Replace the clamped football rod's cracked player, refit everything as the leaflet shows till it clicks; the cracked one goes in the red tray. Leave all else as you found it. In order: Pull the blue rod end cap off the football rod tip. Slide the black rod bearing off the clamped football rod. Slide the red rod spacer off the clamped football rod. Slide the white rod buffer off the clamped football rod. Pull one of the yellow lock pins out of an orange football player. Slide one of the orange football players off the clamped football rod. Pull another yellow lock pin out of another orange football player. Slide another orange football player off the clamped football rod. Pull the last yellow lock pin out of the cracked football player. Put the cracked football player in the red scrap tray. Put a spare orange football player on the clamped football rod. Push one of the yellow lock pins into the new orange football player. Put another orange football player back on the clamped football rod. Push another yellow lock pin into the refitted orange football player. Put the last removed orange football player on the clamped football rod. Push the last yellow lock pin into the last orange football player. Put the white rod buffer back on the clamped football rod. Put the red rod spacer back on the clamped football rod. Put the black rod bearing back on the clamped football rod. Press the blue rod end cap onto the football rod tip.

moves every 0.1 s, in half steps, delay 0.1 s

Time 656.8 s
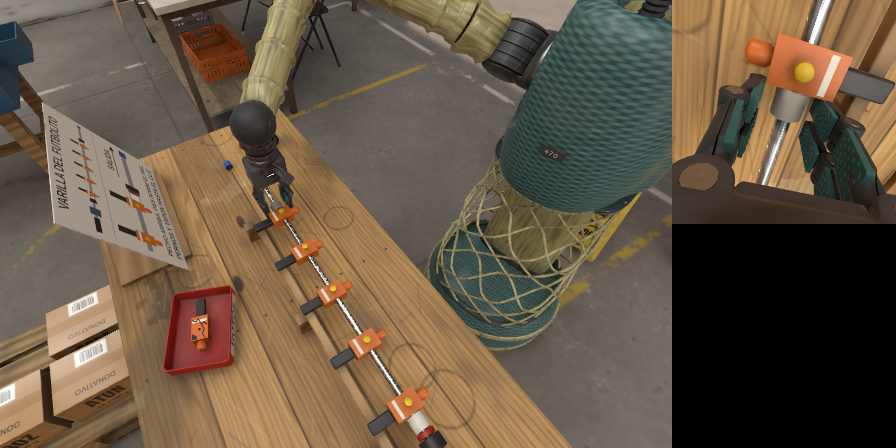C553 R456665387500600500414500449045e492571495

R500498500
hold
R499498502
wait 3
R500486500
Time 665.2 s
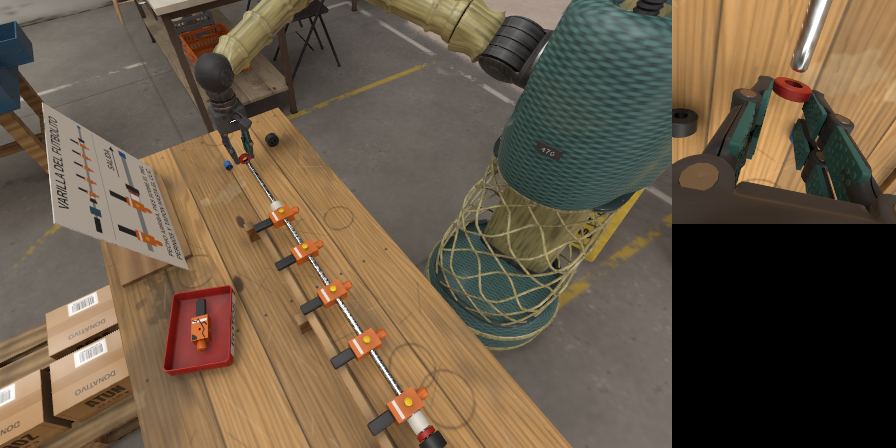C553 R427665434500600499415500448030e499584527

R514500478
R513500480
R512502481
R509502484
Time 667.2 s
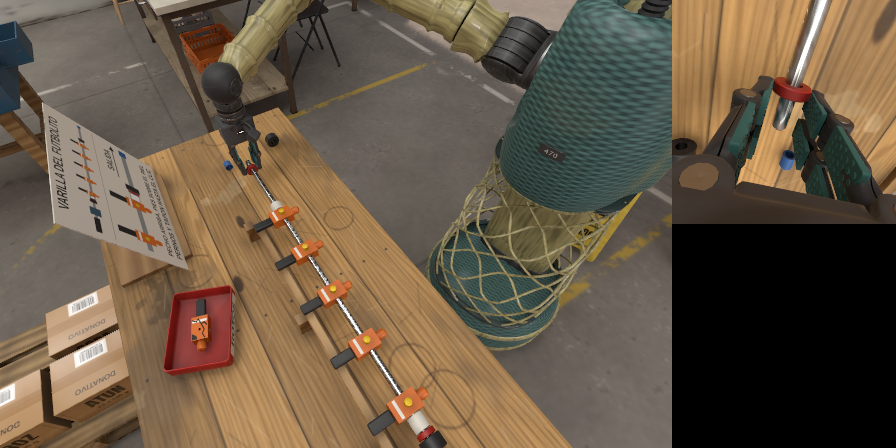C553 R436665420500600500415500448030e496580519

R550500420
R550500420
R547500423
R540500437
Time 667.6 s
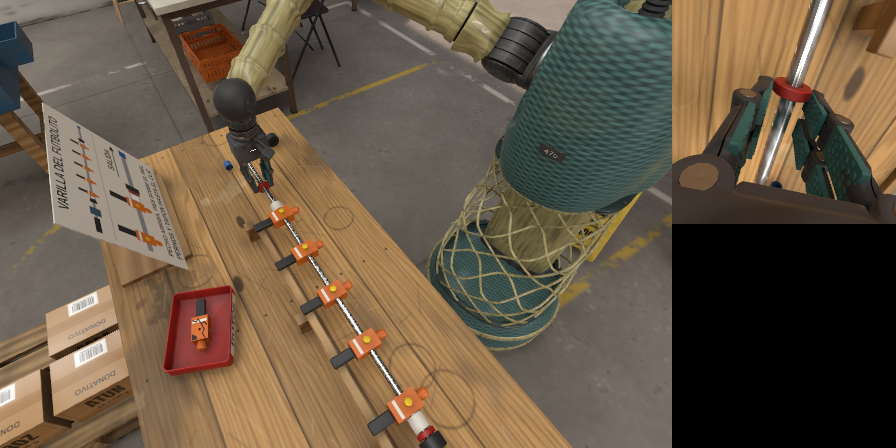C553 R446665403500600500415500448030e494574506

R530500453
R521500468
R513500480500500500500
R507500490
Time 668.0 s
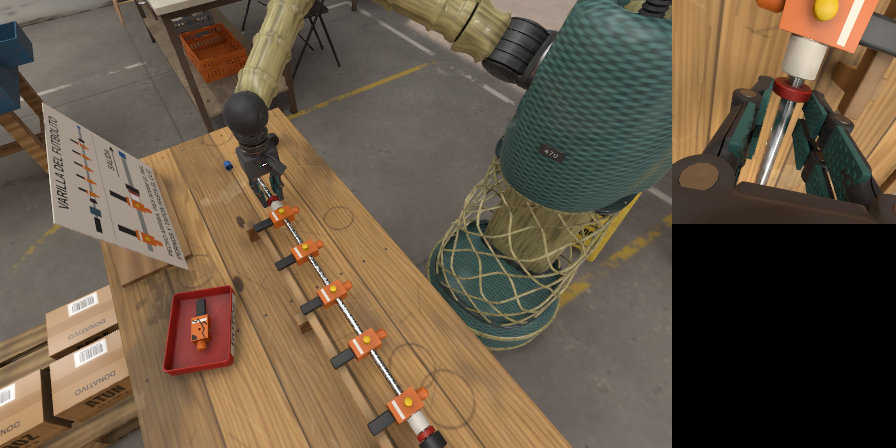C553 R452665393500600500415500448030e493571500

R502498497500500500518
hold
hold
hold
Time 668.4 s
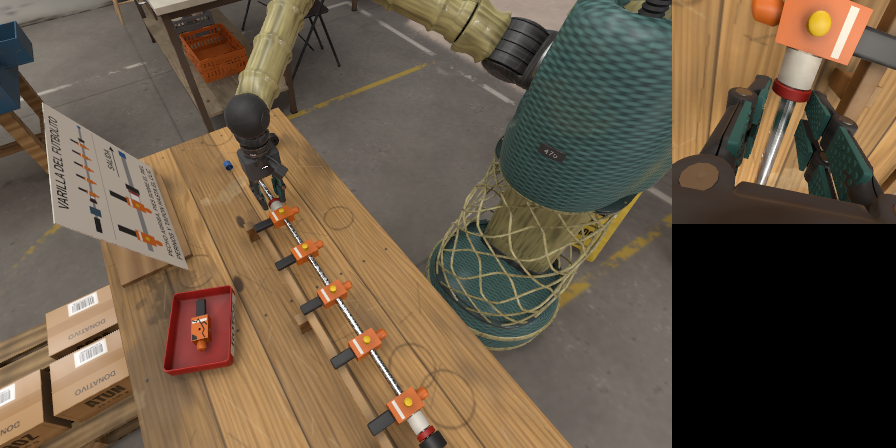C553 R452665392500600500415500448045e493571500

hold
hold
R502488501
R500472503500500500508
R499456514
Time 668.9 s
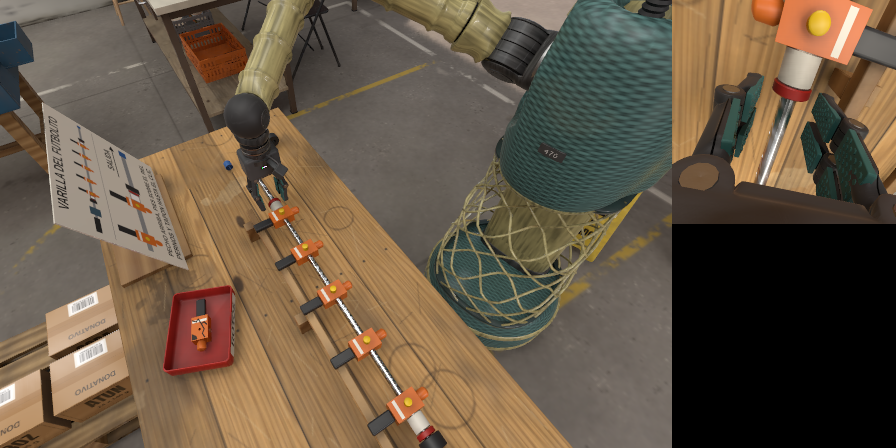C553 R452663393500600500415500448049e493571501

R497452530
R490464557
R485482581
R483494597
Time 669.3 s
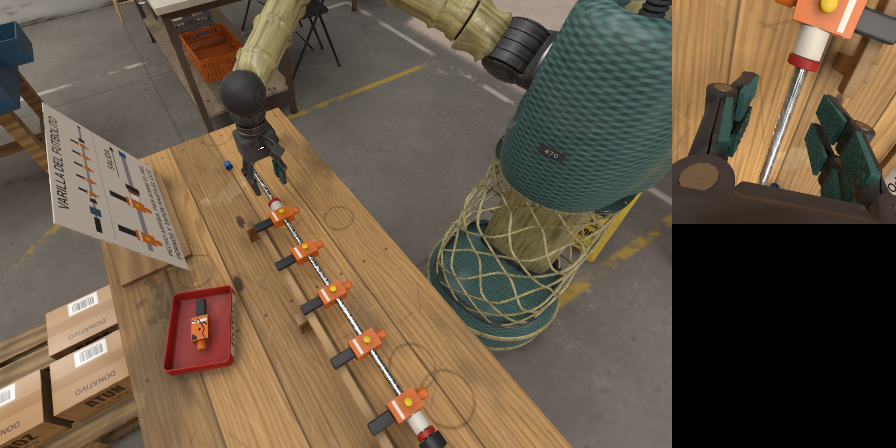C553 R451655402500600499414499448057e497572513

R483498600
R482498601
R482498601
R481500603
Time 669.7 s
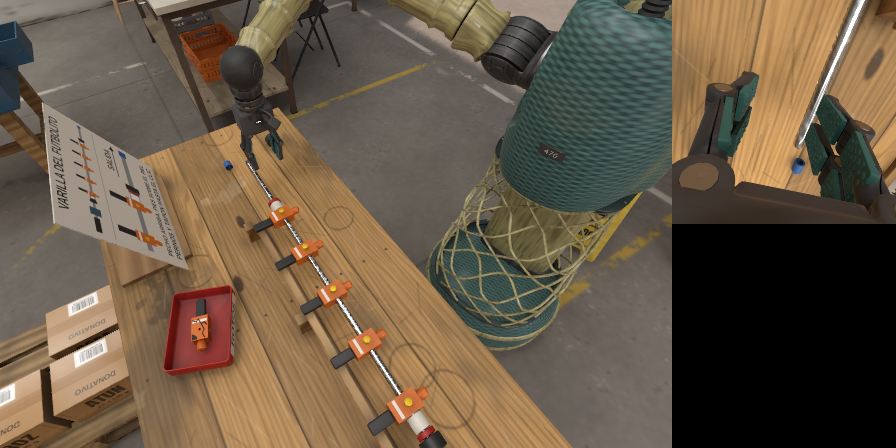C553 R447654424500600499415499448057e503582532

R482500601
R482498601
R482498601
R481498603
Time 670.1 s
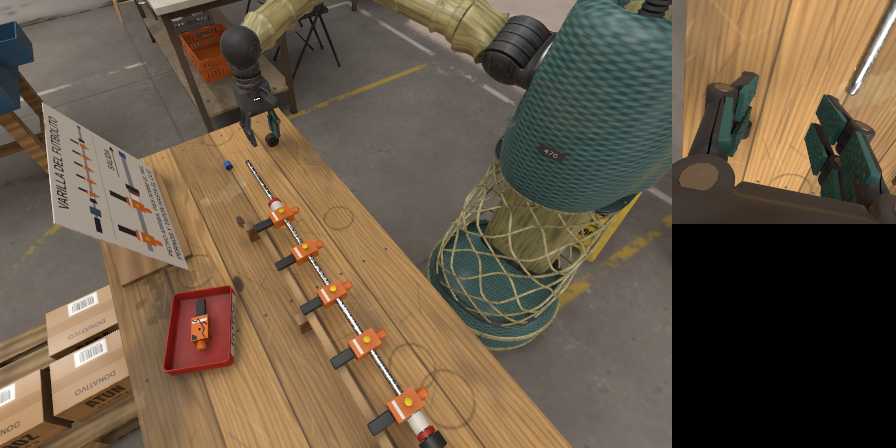C553 R443654446500600499415499448057e510599549

R481502598
R484514585
R490530567504500501500
R494550541
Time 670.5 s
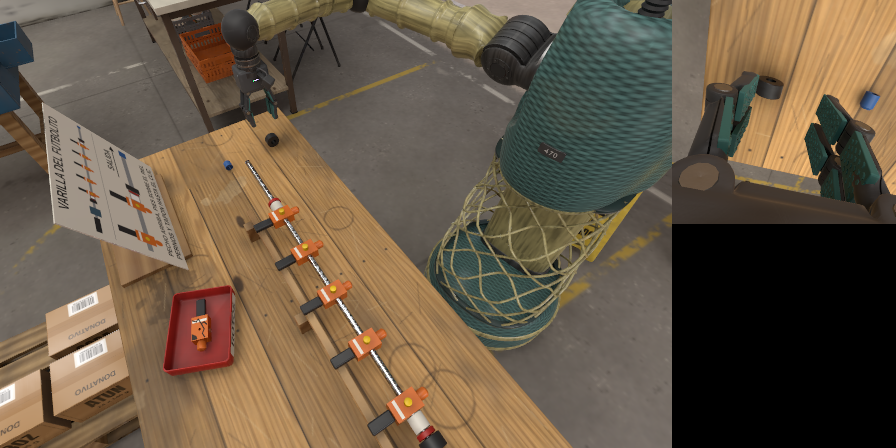C553 R439657466500600498415500448057e516617558

R498562516
R502552501
R505532496
R506512495
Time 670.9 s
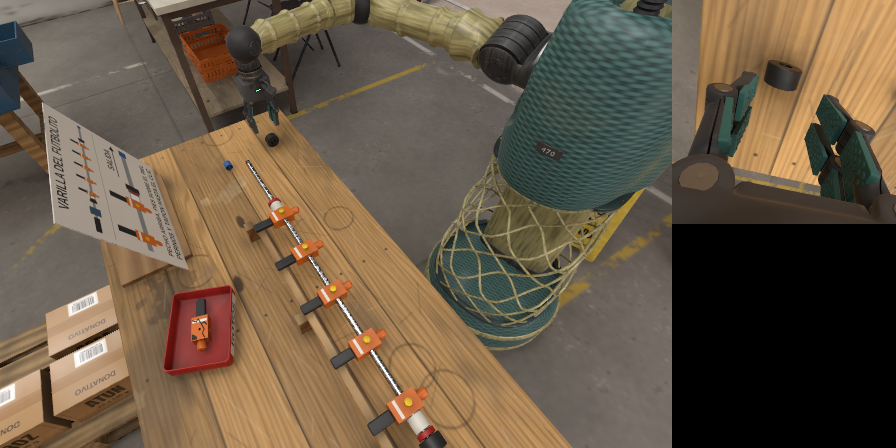C553 R438669471501600500415500448057e517622560

hold
hold
hold
hold
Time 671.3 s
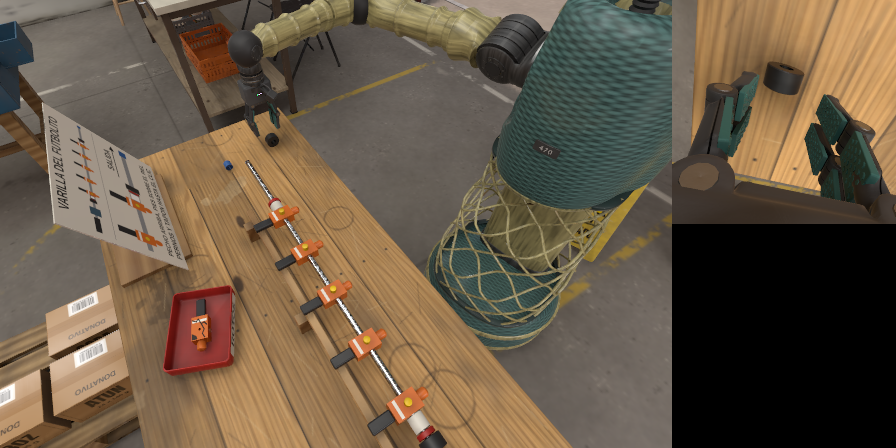C553 R438670471500600500415500448057e517621559

R505498494
hold
hold
hold
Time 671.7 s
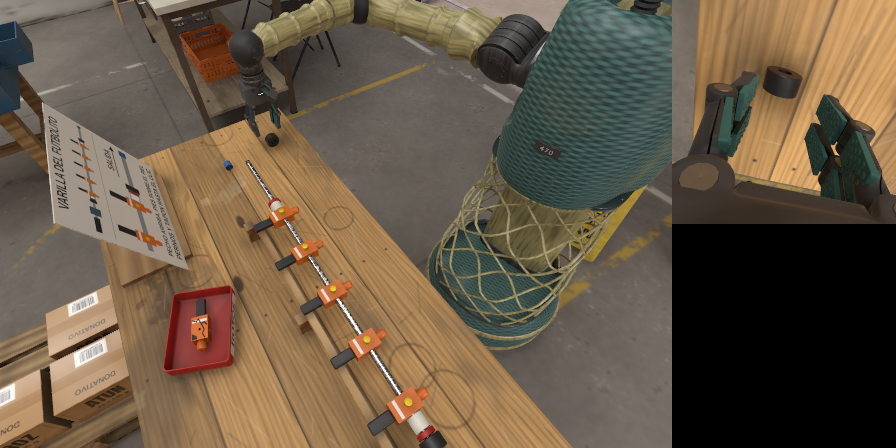C553 R439669469500600500415500448057e517621559

hold
R500504503
R502514504
R502524507e507514510
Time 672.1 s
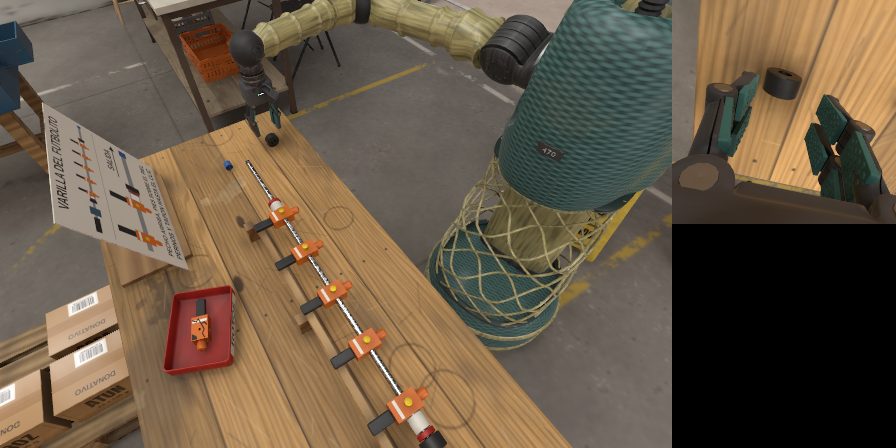C553 R439669469500600500415500448057e518622560

R504538508500502500500
R504548508
R502540504
R500526500
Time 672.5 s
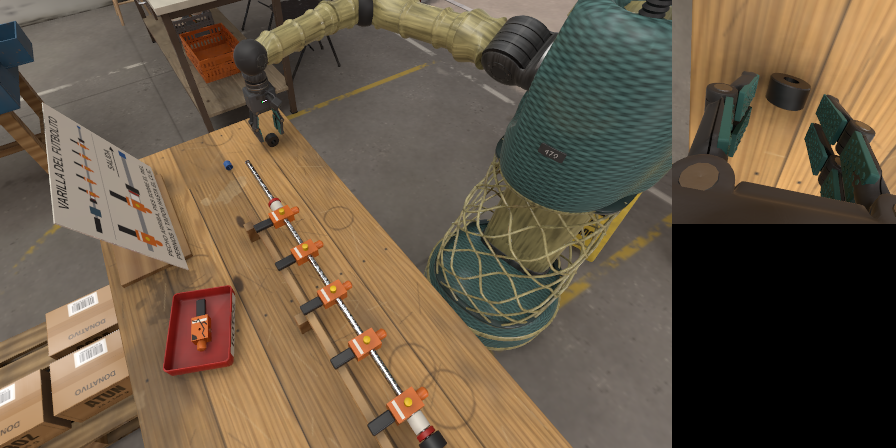C553 R440678471500600500414500449057e519625561

R501510498
hold
hold
hold
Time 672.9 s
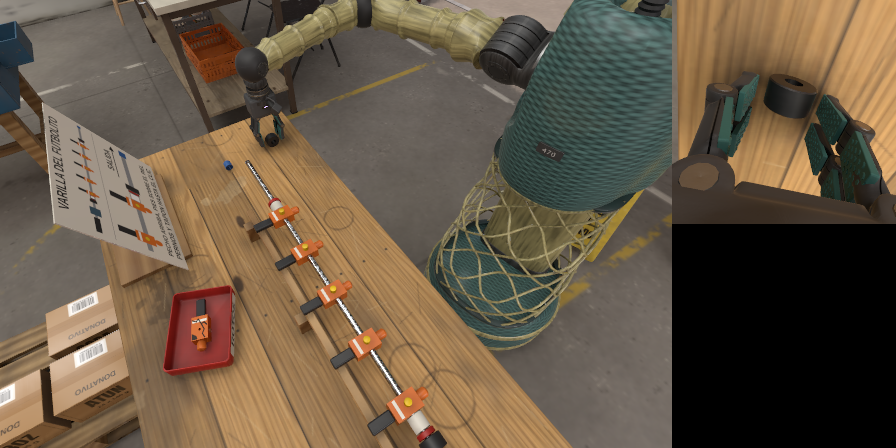C553 R439681471500600500414500449057e519625561

hold
R504496495500500500460
R505498496500500500460
R504498498500500500460
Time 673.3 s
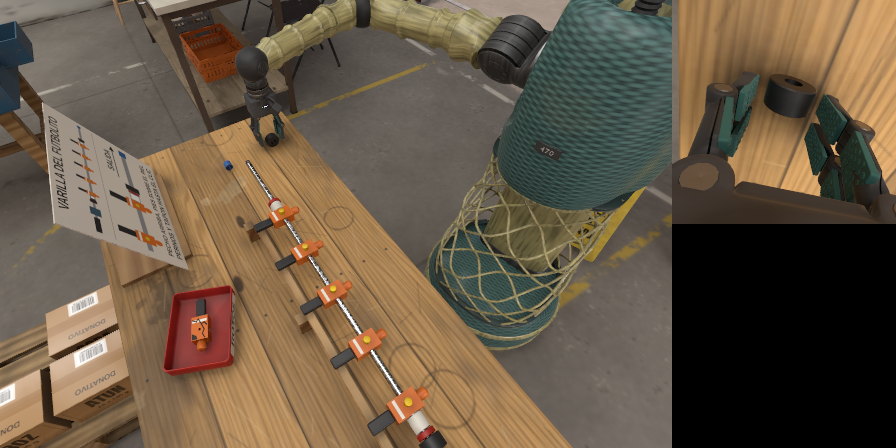C553 R440680471500600500414500449042e519625561

R502500497500500500490
R501500498500500500490
R501502498500500500490
hold
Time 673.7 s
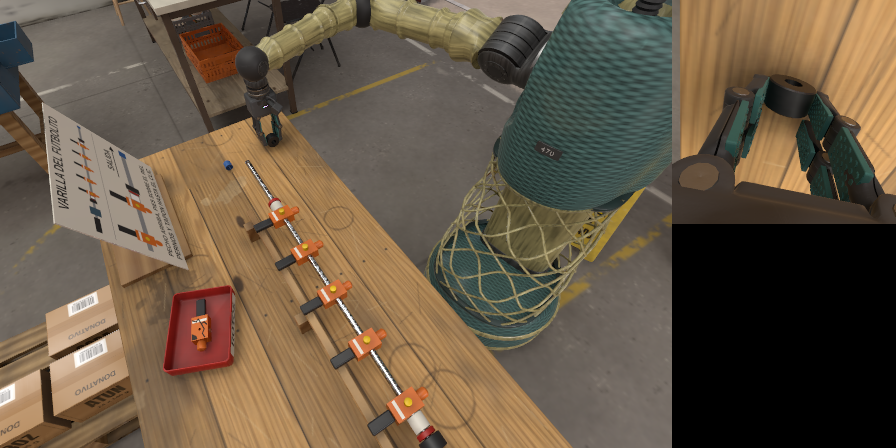C553 R440680471500600500414500449038e519625561

hold
hold
hold
hold
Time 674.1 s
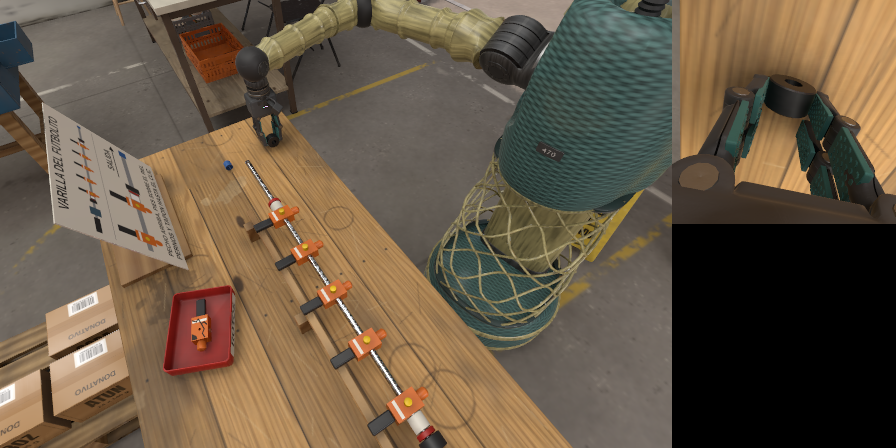C553 R440680470500600500414500449038e519625561

hold
hold
R498502503
R495504506
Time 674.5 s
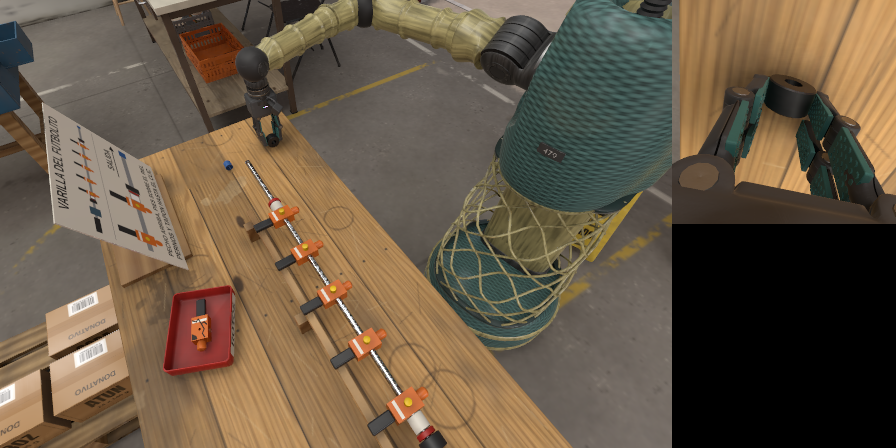C553 R440680471500600500414500449038e519625561

hold
hold
R500502500
R502492501
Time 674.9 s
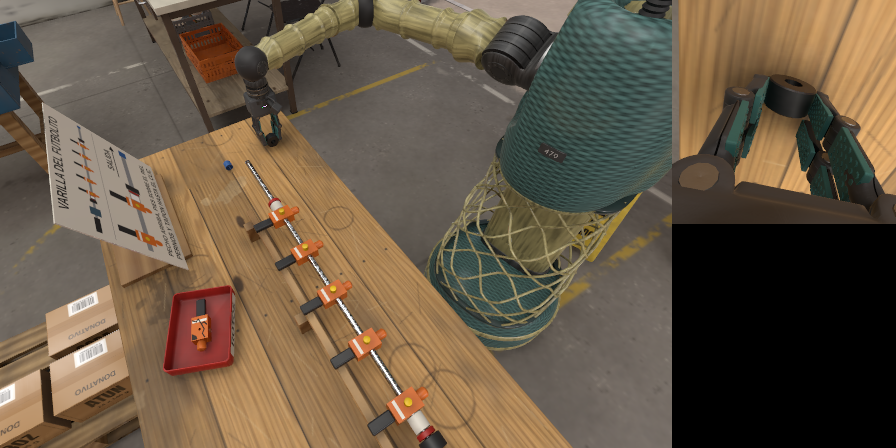C553 R439680471500600500414500449038e519625561

R501478498
R499454494
R498438486
R490442467
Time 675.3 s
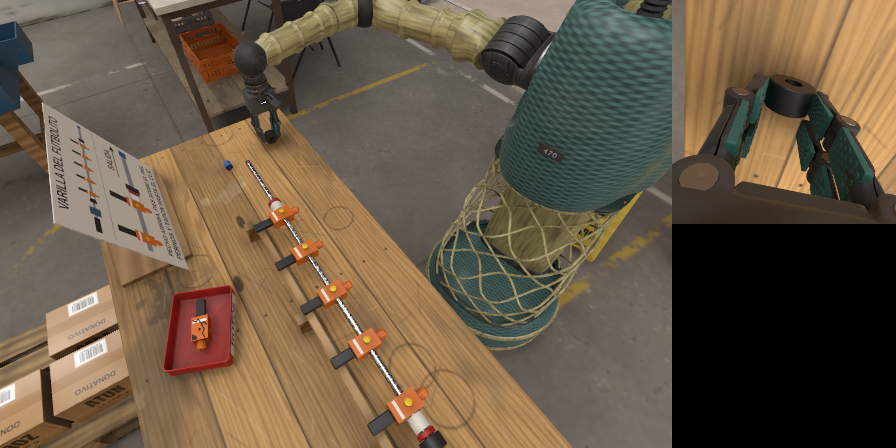C553 R439674471500600500414500449038e518623560

R481456448
R472474427
R466486412
R463492405
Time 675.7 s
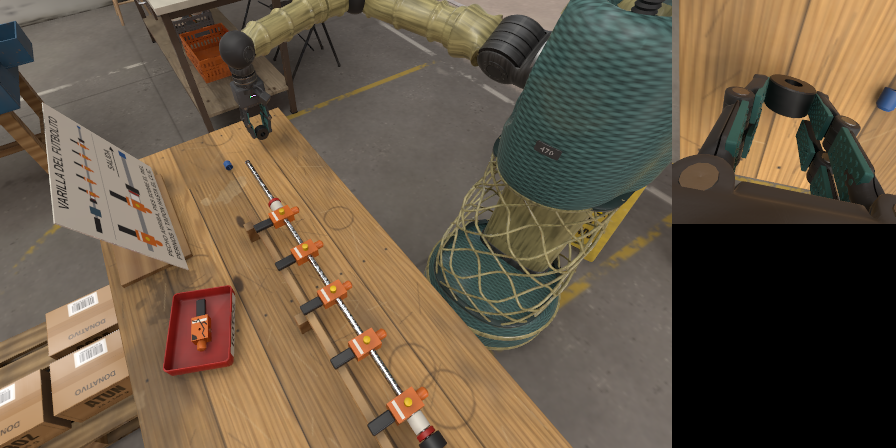C553 R432667460501600500414501449038e509601548

R465494406
R476494415
R488496429
R499500452
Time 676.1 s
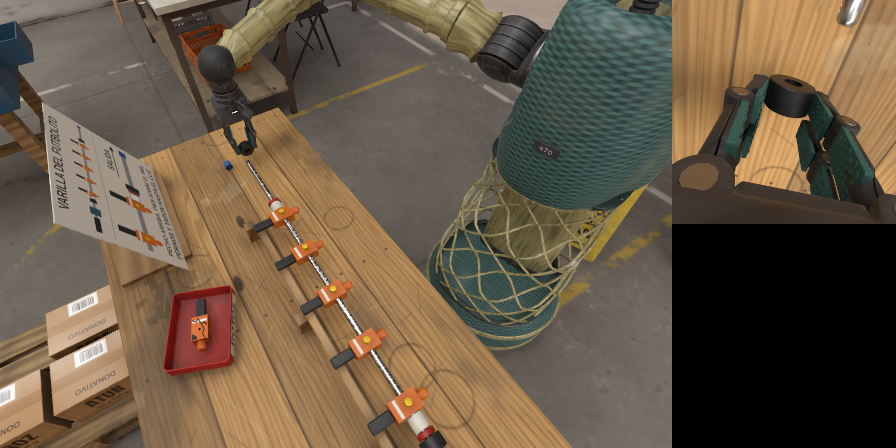C553 R426665441500600501414501449038e500586530

R505502474497500500500
R500504493
hold
hold
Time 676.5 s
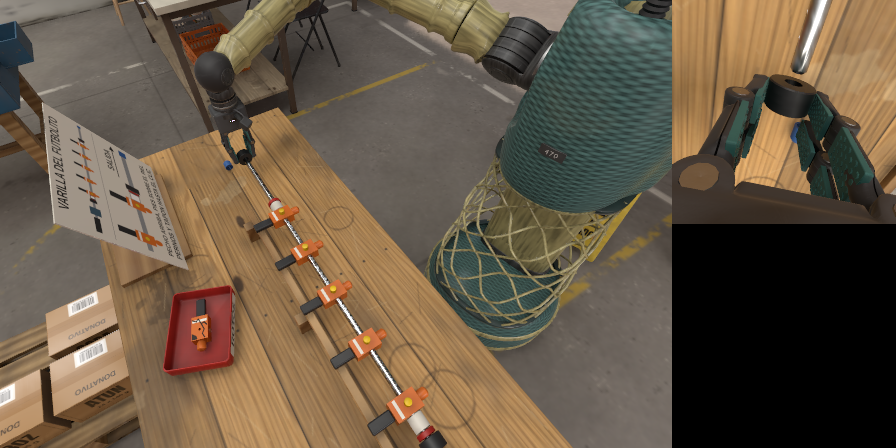C553 R427664435500600500414500449038e499586528

R498504503
hold
hold
R509492492
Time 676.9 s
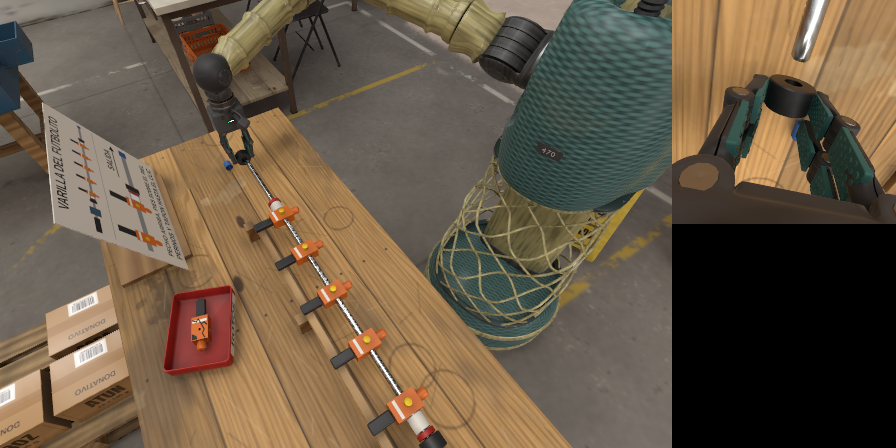C553 R425666436500600499414500449038e499586528

R509492492
R509492492
R506496495
R503498500
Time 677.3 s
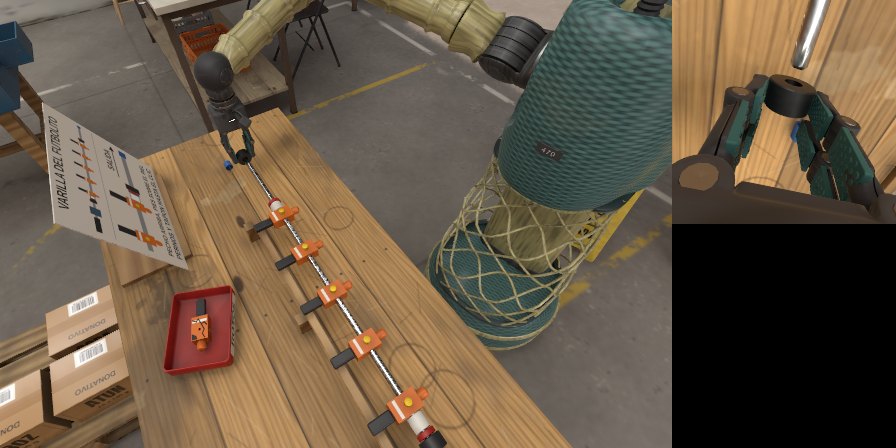C553 R427664435500600500414500449038e499585528

R500502503
hold
hold
R503502492
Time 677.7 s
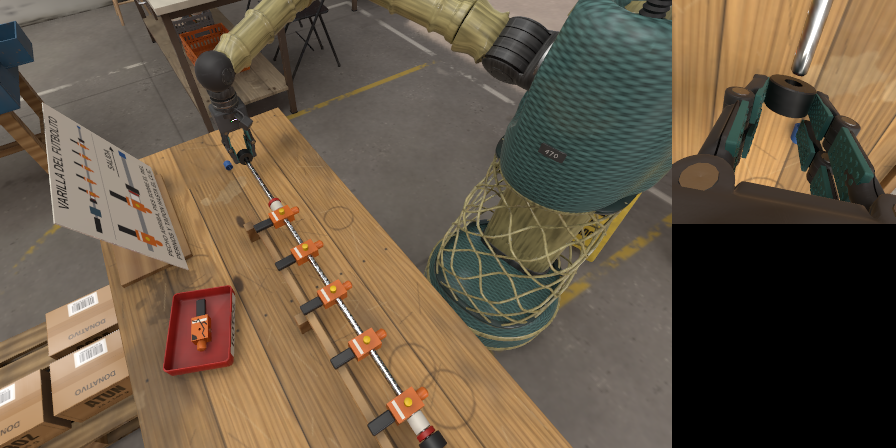C553 R427665435500600500414500449038e499586529

R512500481
R518498473502498501500
R520496470
R519496472
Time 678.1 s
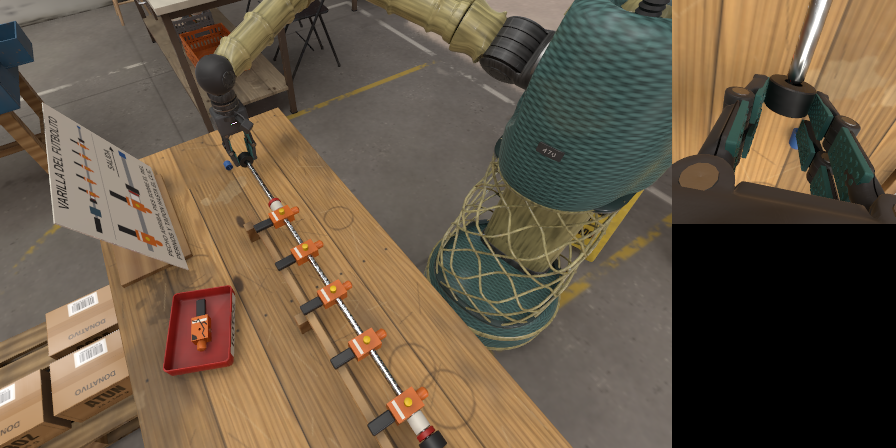C553 R429665432500600500415500448038e499584526

R515502476
R508500489
hold
R498502503498500499500
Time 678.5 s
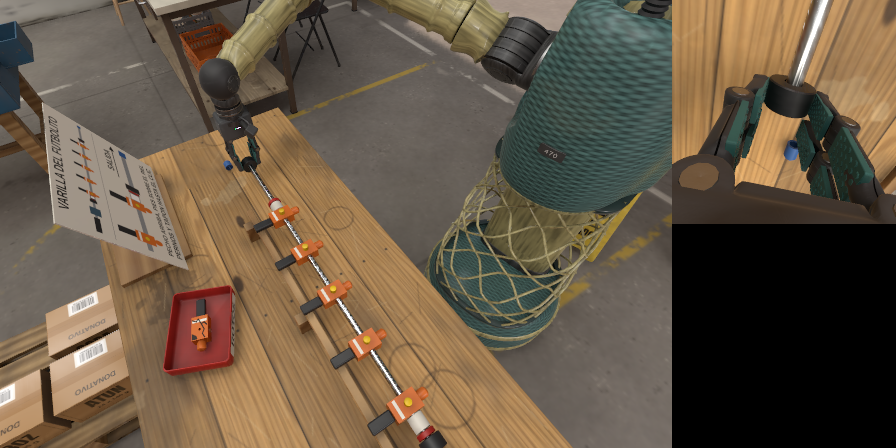C553 R432664427500600501415500448038e498583525

hold
R502500497
R508500489
R517500478
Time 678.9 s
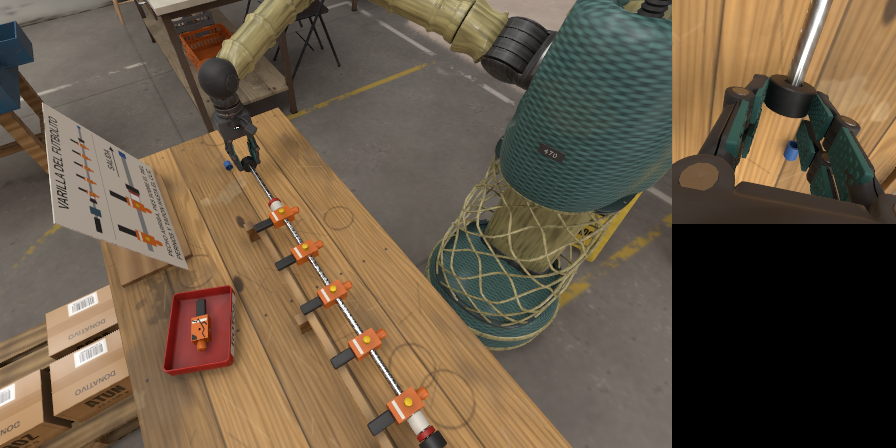C553 R431665427500600500414500448038e498583524

R528500459
R537500440
R545500429
R549500424
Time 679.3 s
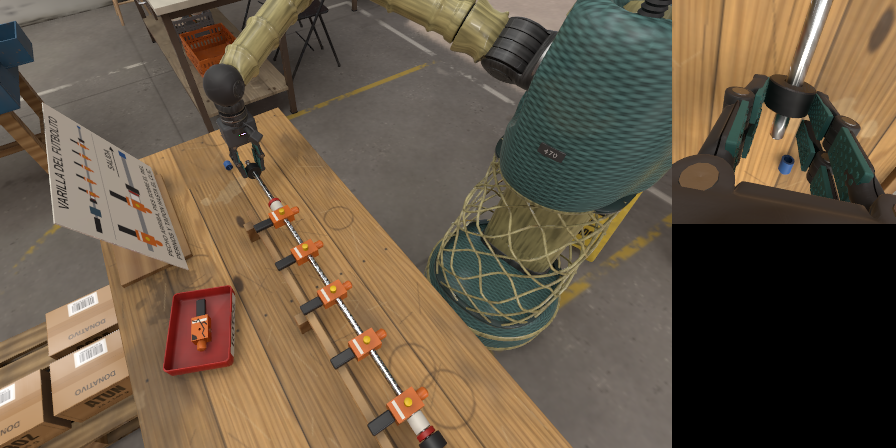C553 R437665417500600500414500448038e496579517

R550502423
R547502428
R539502442
R530502457
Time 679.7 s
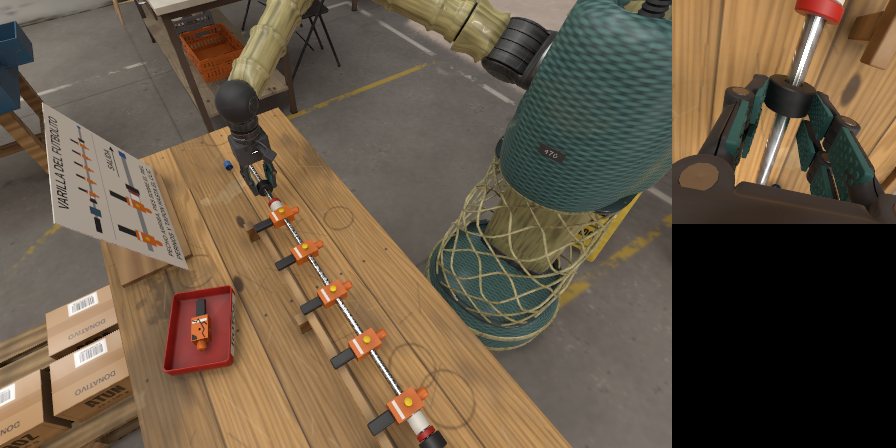C553 R447665401500600500414500448038e494574506

R520502470
R514502481
R508502489
R504502498500500500518
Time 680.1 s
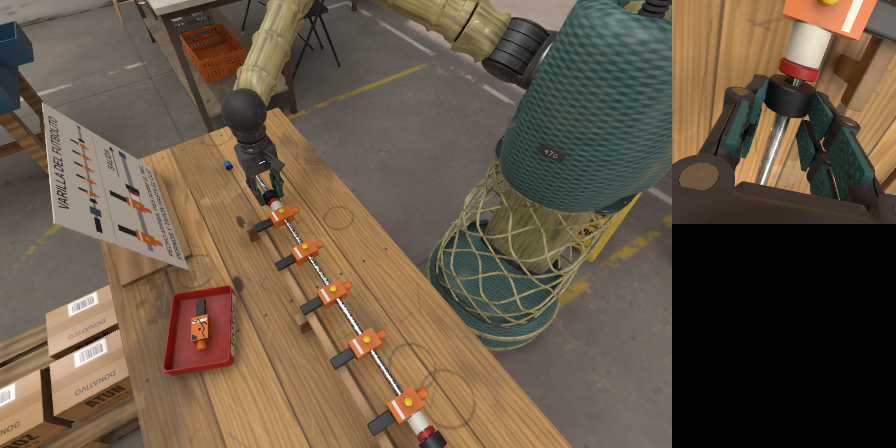C553 R451664395500600500414500448038e493572502

R502502501
hold
hold
hold
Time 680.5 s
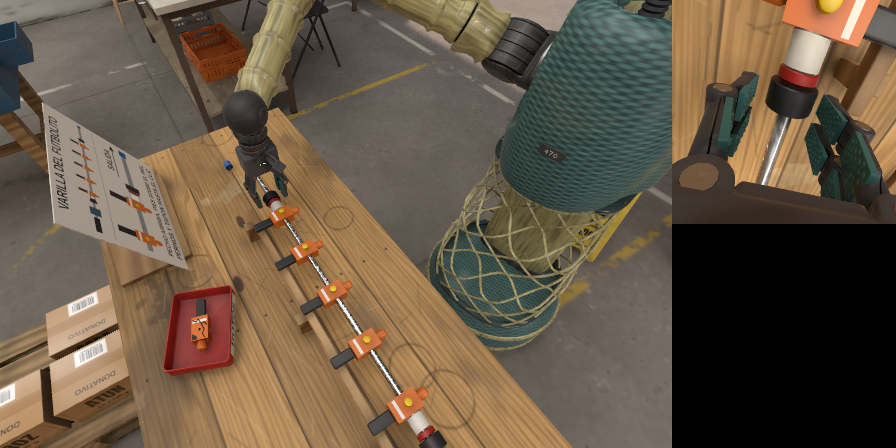C553 R451665395500600500414500448057e493573503

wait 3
R499500502
R498502503
R498504503
R499502502
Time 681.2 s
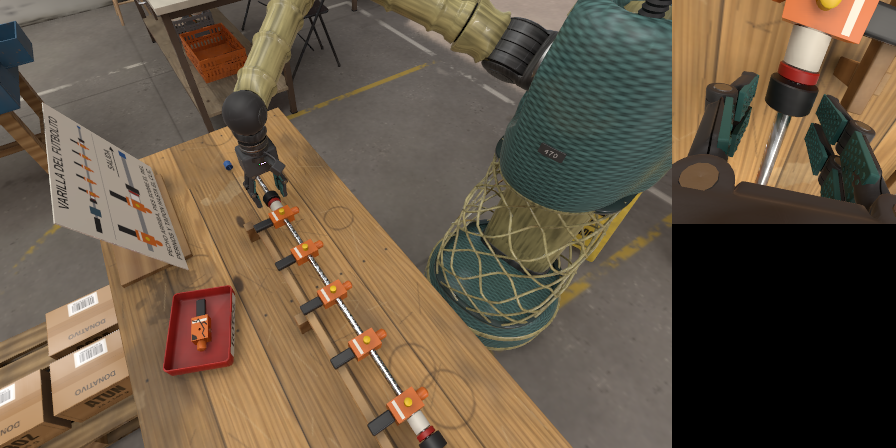C553 R450665396500600500414500448057e493573503

hold
hold
R500484500
R499468502500500500486
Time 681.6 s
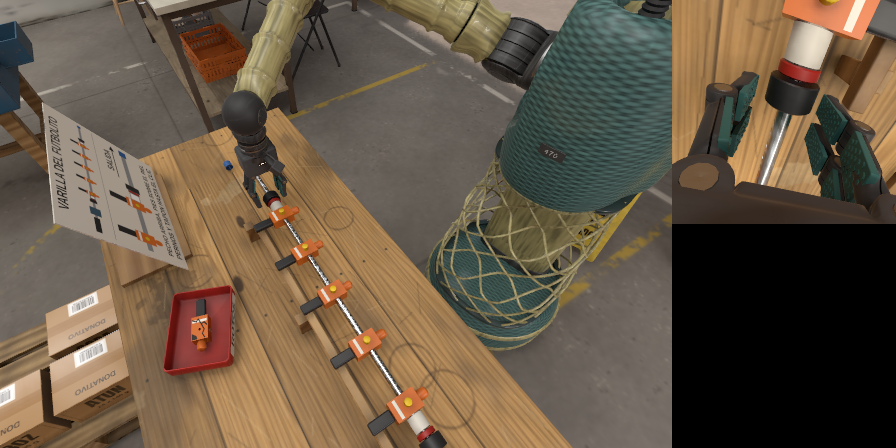C553 R450665396500600500414500448057e493573503

R490452513
R476448529
R456462552
R441484573
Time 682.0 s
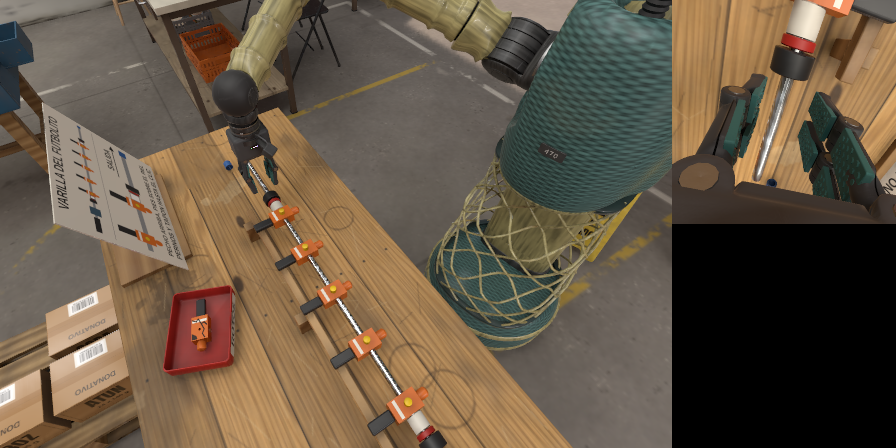C553 R445655403500600499414500448043e495572509

R431496583
R428500586
R428500586
R429500585
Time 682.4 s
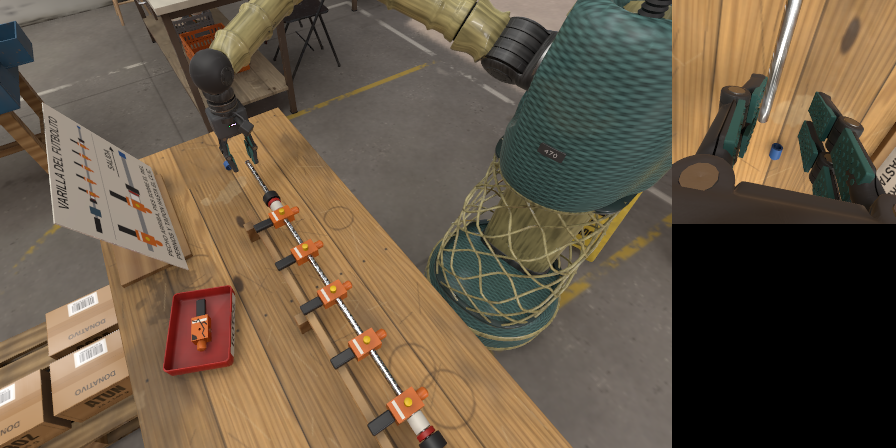C553 R429655421501600499414500448043e497578519

R428500586
R429500585
R437508575
R445520564
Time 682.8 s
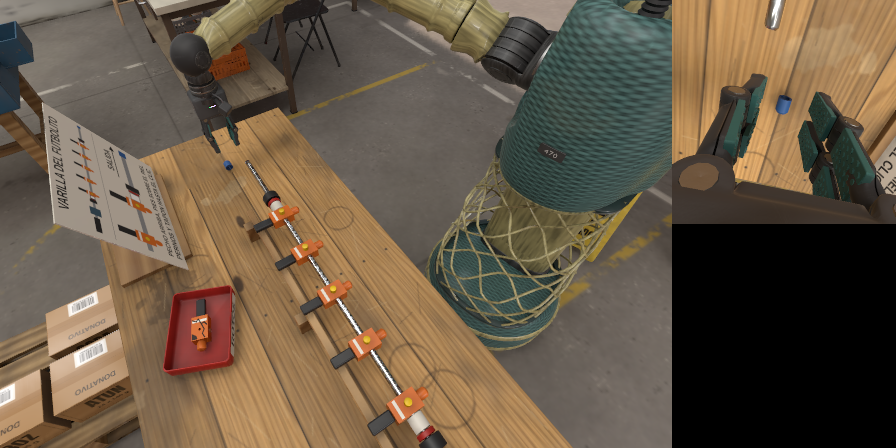C553 R414656440501600499414500448043e498583524

R464546541
R483566520
R495560506
R500540500
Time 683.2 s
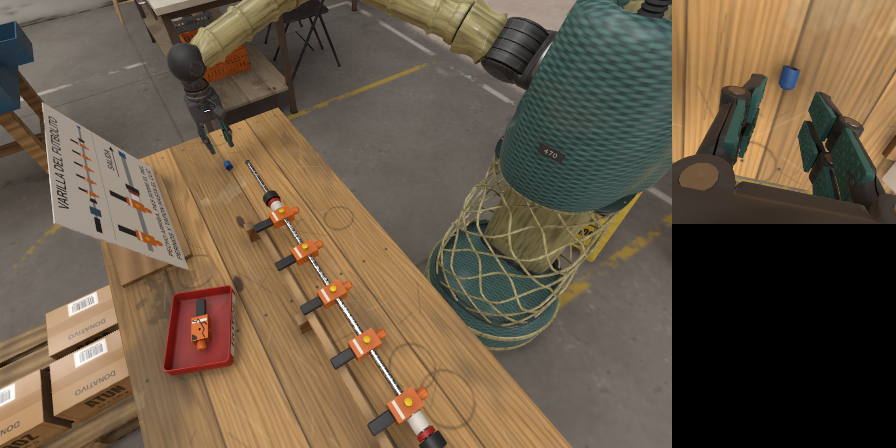C553 R408668446501600500414500448043e497587525

R504518498
hold
hold
hold
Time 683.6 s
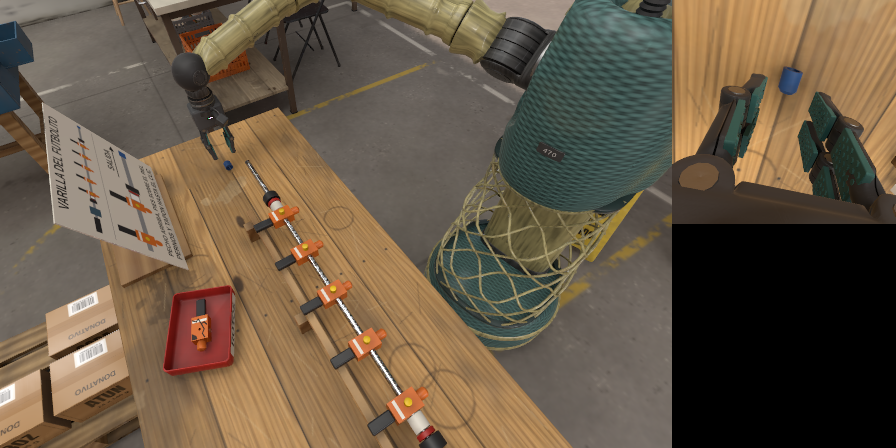C553 R409670446500600500414500448043e497588525

hold
hold
R502498497
hold
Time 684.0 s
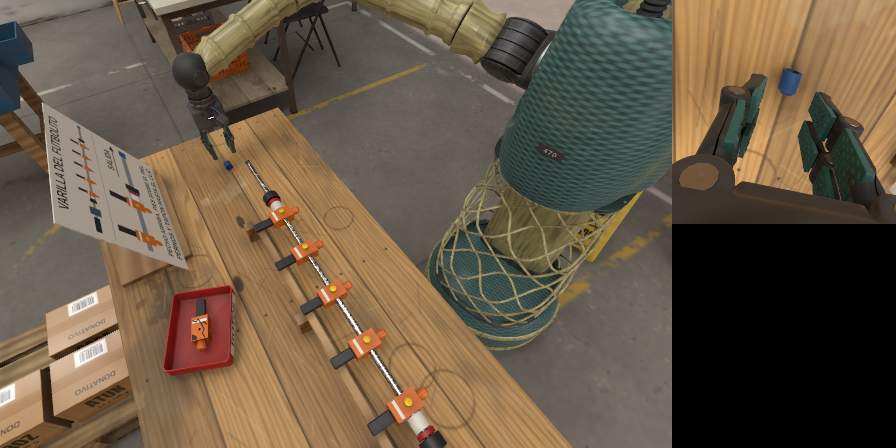C553 R409670446500600500414500448043e497588525

hold
hold
R500512500500500500495
R498526499
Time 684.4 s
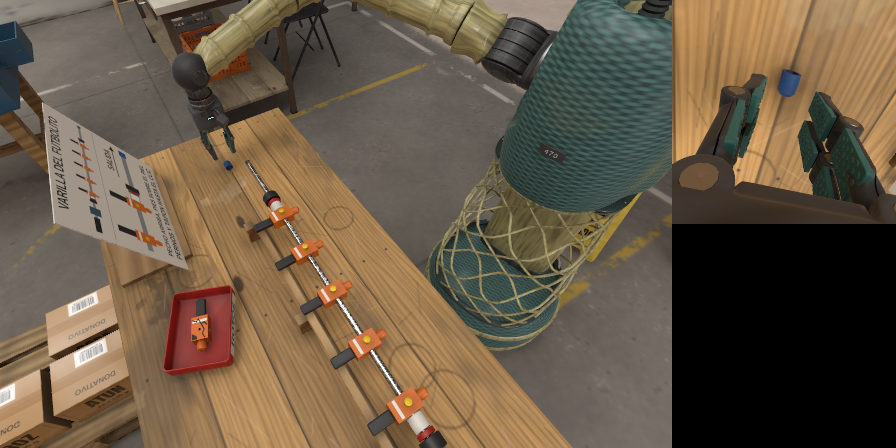C553 R409671446500600500414500448042e496588524

R500540497
R501548496
R502540497
R501526498
